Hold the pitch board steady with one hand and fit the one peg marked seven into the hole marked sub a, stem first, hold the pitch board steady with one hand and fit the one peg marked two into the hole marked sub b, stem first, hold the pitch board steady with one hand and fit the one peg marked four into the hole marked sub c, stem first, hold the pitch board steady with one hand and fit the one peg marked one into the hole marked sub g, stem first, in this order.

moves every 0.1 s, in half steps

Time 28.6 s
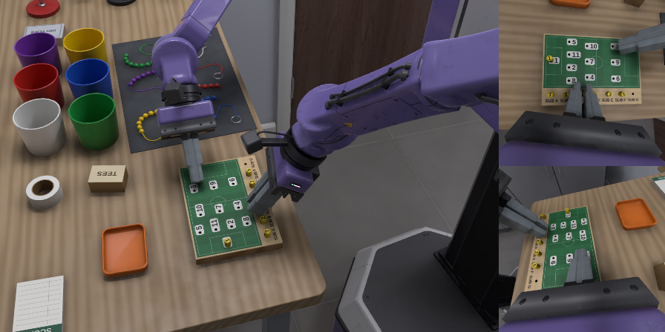C546 R473686416518561423403499477000e510621520 L497687403450587497494500600009e567581362

hold
hold
L496504500
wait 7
L496502500500500500508
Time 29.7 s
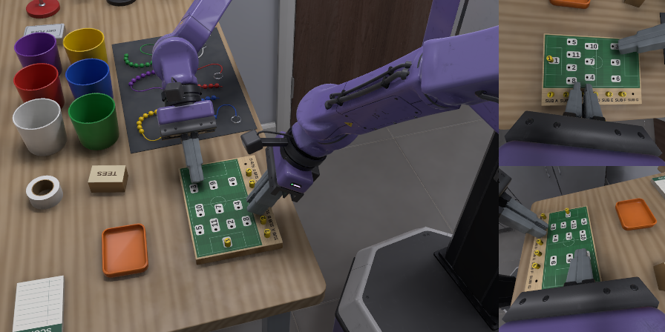C546 R473686416518561423403499477000e510621520 L497687403450587497494500600009e567581362

hold
hold
L496496498
L496488498
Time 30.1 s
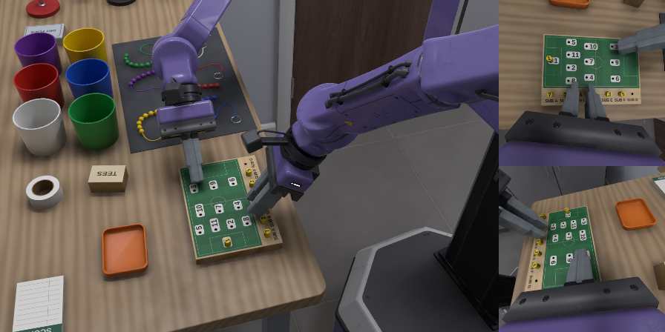C546 R473686416518561423403499477000e510621520 L497686403450587497494500600017e567581362

L487476487
L474468469502500499504
L454472441
L436484415
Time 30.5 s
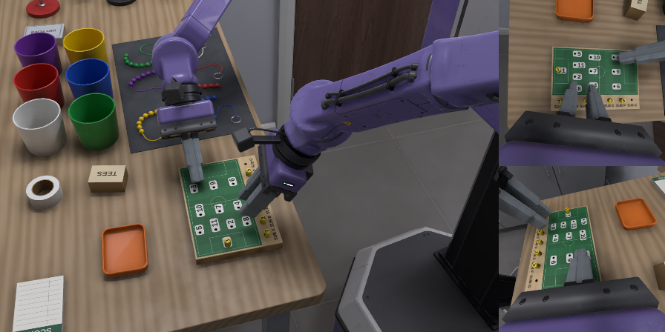C546 R473686416518561423403499477000e510621520 L493681397450587497494500600021e569580359

L432498410
L441508424
L459512450
L476510473
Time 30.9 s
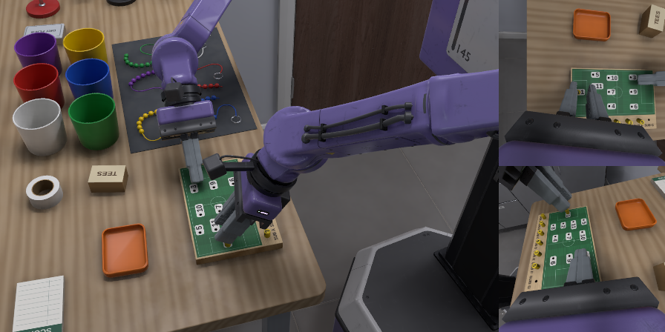C546 R473686416518561423403499477000e510621520 L485682386450587498494499600021e569584352

L488506489
hold
hold
L497506499
L498516501
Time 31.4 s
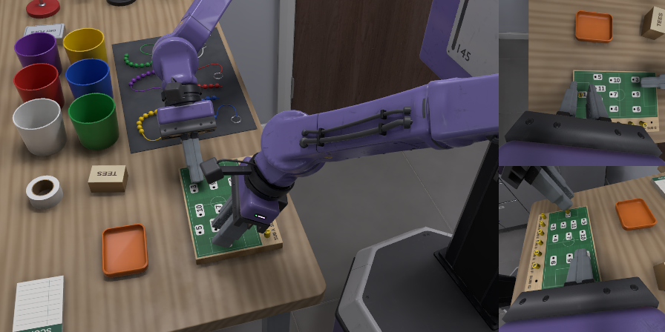C546 R473686416518561423403499477000e510621520 L484682385450587497494500600021e569585351

L498528501
L498530501
L497526499
hold
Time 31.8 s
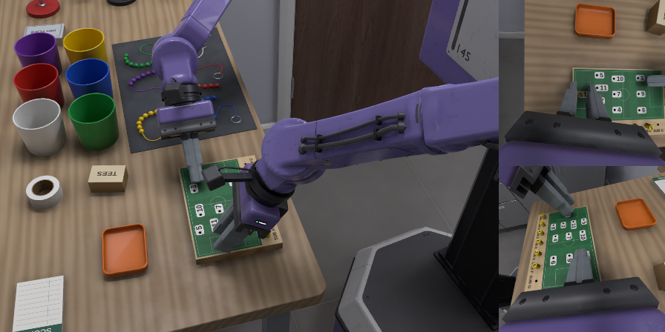C546 R473686416518561423403499477000e510621520 L484686385450587497494500600021e568587352

L497510499
hold
L497504499499500498497
hold
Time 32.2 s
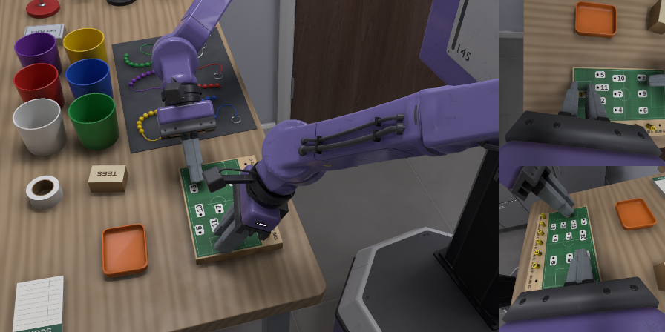C546 R473686416518561423403499477000e510621520 L485687385450587497494500600018e567587352

L494502499500500500497
hold
L496502500500500500497
L497504499
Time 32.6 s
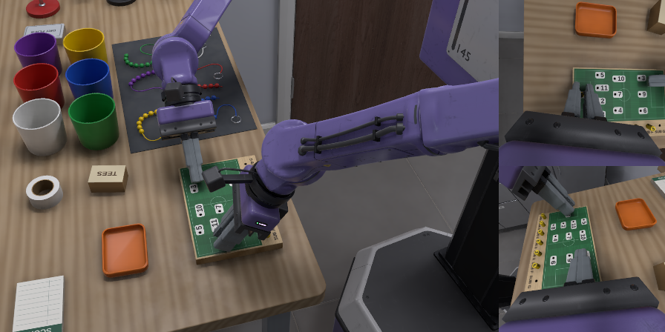C546 R473686416518561423403499477000e510621520 L484686385450587497494500600012e567587352

L497504499499500498497
hold
L497504499500500500497
hold
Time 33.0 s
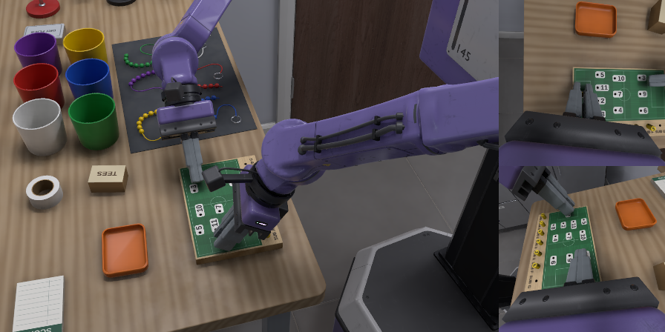C546 R473686416518561423403499477000e510621520 L484687385450587497494500600009e567587352

hold
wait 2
L497500499
L497496499
L497492499
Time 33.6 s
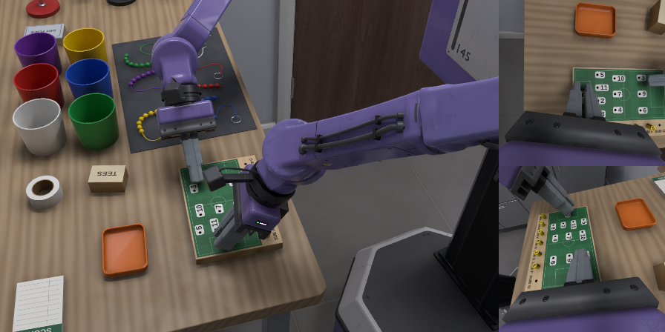C546 R473686416518561423403499477000e510621520 L485686385450587497494500600009e568587352

L496488500
L496486500e505488504
L496486500
L496482500
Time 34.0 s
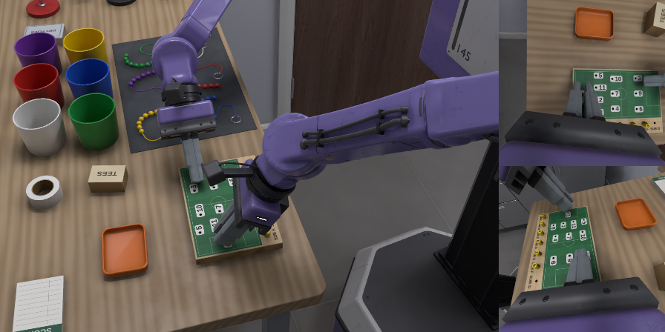C546 R473686416518561423403499477000e510621520 L485683385450587497494500600009e568585352

L497478502
L499476522
L505476549
L510484584
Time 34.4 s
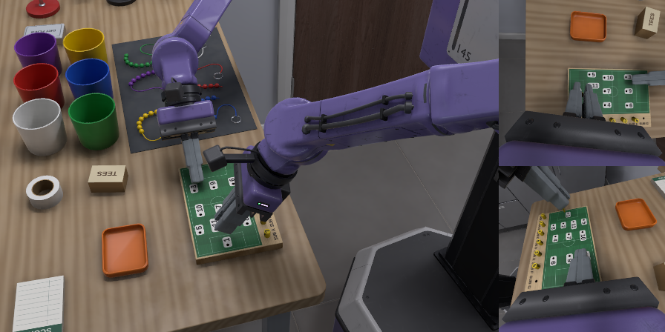C546 R473686416518561423403499477000e510621520 L485679390450587497494500600009e569583353

L511492609
L516500624
L516504629e479496584
L517504630e481500587
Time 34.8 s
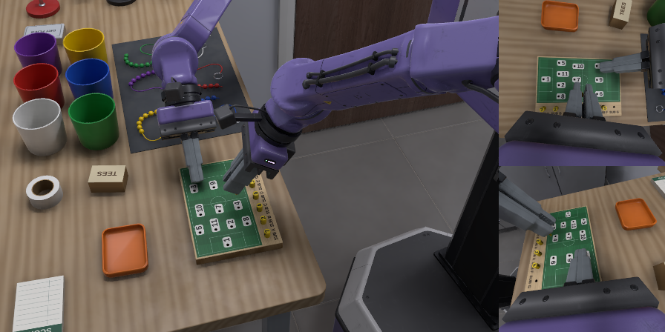C546 R473686416518561423403499477000e510621520 L488678410450587497494500600009e566582364

L515504627e484504588
L515510611e484510573
L511514585e484518550
L507518552e486522523
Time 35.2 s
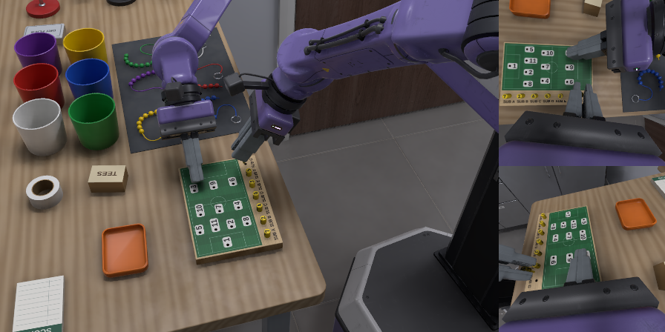C546 R473686416518561423403499477000e510621520 L491679427450587496494500600009e563583377

L500514526e489520505
L497510507e492514495
L496506500
hold
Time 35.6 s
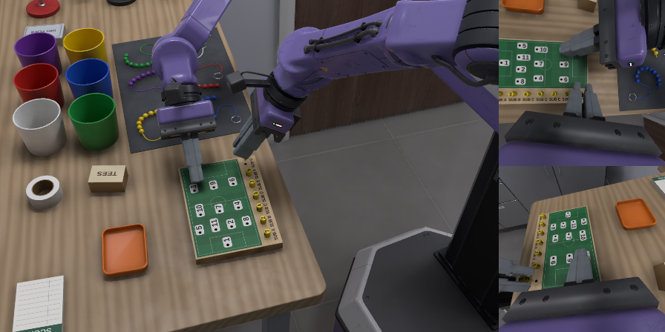C546 R473686416518561423403499477000e510621520 L491681429450587497494500600009e562586377

hold
hold
L497506499
L497510499
L497514499
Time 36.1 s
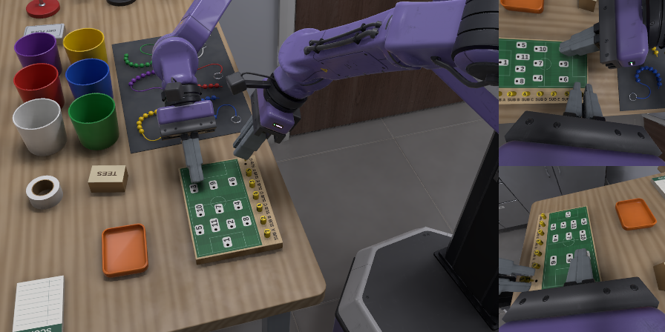C546 R473686416518561423403499477000e510621520 L491681429450587497494500600009e562586377

L496516500
L494514499
L494512499
L496510498
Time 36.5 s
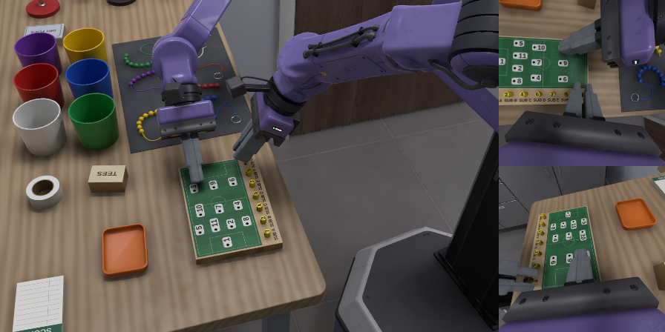C546 R473686416518561423403499477000e510621520 L491683429450587497494500600009e561587378

L497508499
L497508499
L497510499
L496512500
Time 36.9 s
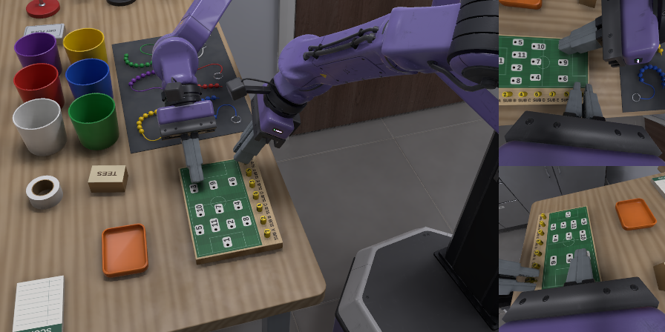C546 R473686416518561423403499477000e510621520 L491684429450587497494500600009e561587378

L496514500
L496514500
L497516499e493514493
L497514499e493518488
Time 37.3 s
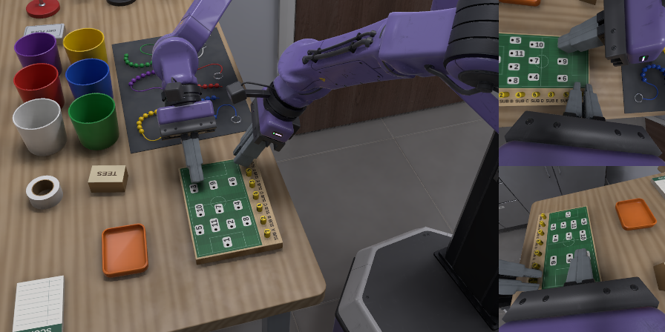C546 R473686416518561423403499477000e510621520 L491686429450587497494500600009e560589378

L497512499e493518485
hold
hold
hold
hold
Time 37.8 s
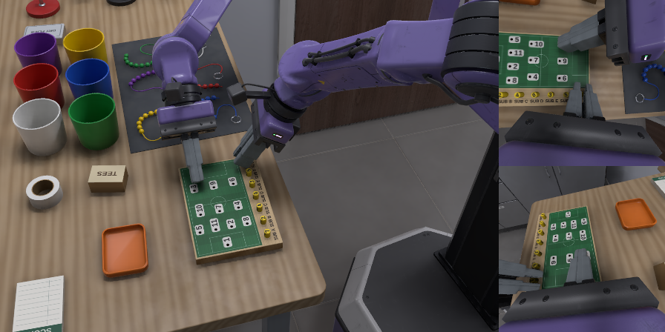C546 R473686416518561423403499477000e510621520 L491686429450586497494500600009e560591376

L496504500
hold
hold
L496502500500500500500
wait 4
L496504500502500499508
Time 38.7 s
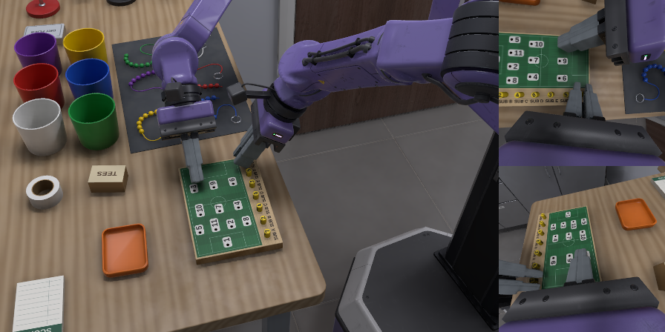C546 R473686416518561423403499477000e510621520 L491686429450586496494500600009e560591376

hold
hold
L496502498
R500522500
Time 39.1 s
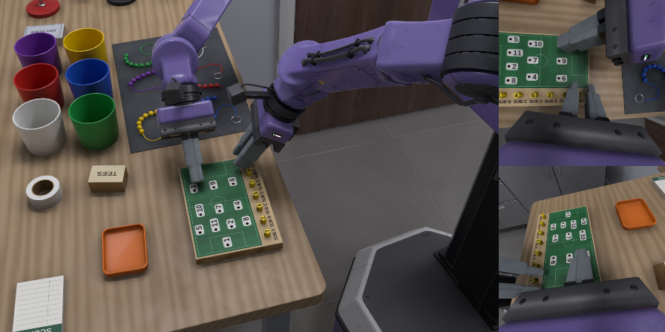C546 R473686416518561423403499477000e510621520 L491687429450586497494500600017e560591376

R500510500 L496492498
R499494503 L497482499
R499472506 L502462499
R497446511503500501540 L508444497500500500540
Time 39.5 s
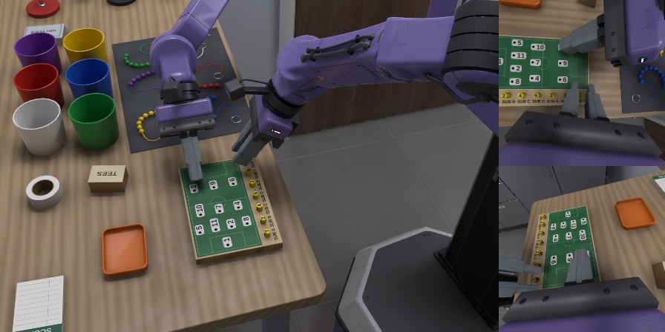C546 R473684417518563424403500477000e510620521 L491683429450587497494500600017e560589375

R493422526503500501540 L525426494500502500540
R488412545500500500540 L543418490500500500530
R482416565500500500519 L557420486
R476426576 L568428484
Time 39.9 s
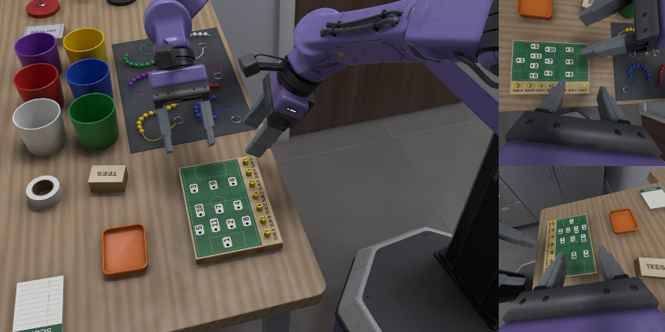C546 R471671424518563424403500477060e513615526 L498670427450586497494499600060e566581370

R479444572 L564444486
R483460560 L555460487
R490476537 L537476491
L517490494499500498500
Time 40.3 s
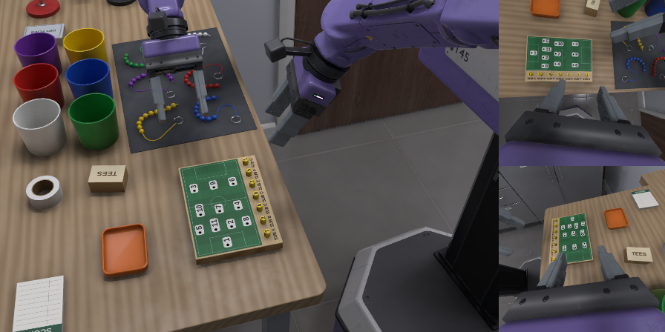C546 R468664433518563424403500477060e517613532 L506663425450586497494500600060e572574366

hold
hold
hold
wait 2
L502500499
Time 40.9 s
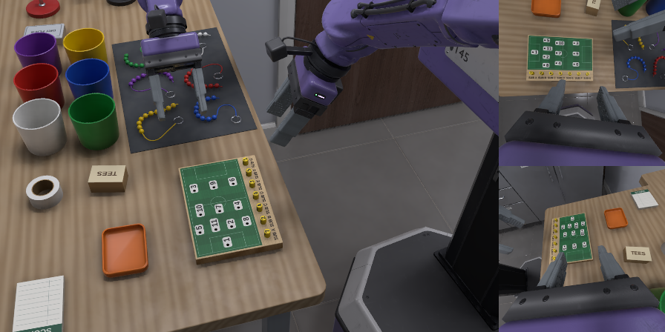C546 R468664434518563424403500477060e517613533 L506663425450587497494500600060e573573365

L504498500
hold
hold
hold
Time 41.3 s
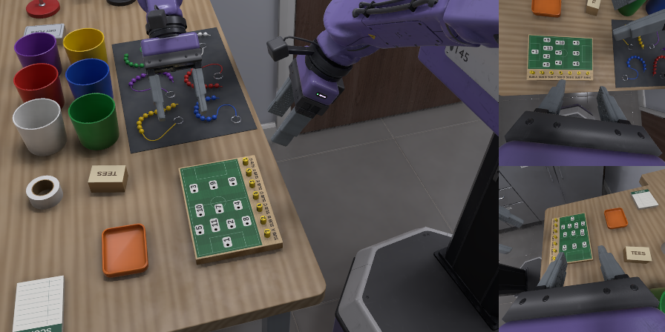C546 R468664434518563424403500477060e517613533 L507663425450587497494500600060e573573365

hold
hold
hold
hold
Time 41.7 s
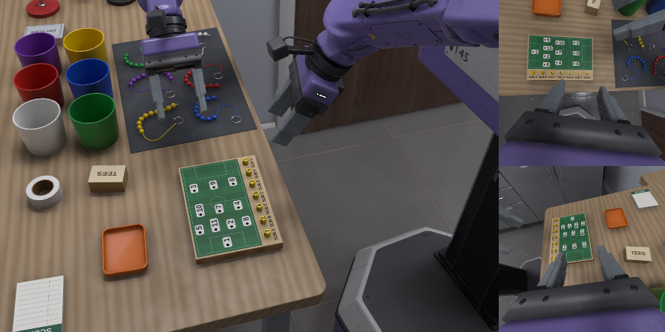C546 R468664434518563424403500477060e517613533 L507663425450587497494500600060e573573365

hold
hold
hold
hold
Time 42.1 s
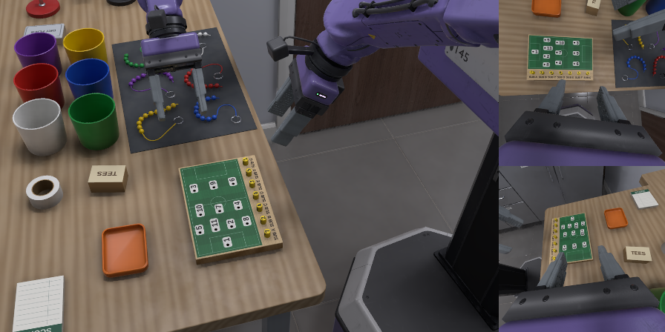C546 R468664434518563424403500477060e517613533 L507663425450587497494500600060e573573365

done
